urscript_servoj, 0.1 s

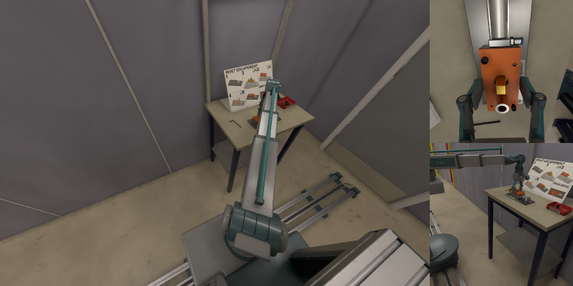R joints 43 95 141 141 0 -95 47, 594 -502 903, 0 0 -100, -100 0 0, 61. Torso joints 573. Base. Camera 24 137 1558, 58 -27 -77, -43 -90 0
servoj([0.7443, 1.6611, 0.141, 0.141, -0.0049, -1.6593, 0.8215])
rq_move(92)
set_torso([0.573])
set_base([0.000, 0.000, 0.0000])

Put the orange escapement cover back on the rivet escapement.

servoj([0.7446, 1.6610, 0.141, 0.141, -0.0040, -1.6582, 0.8212])
rq_move(74)
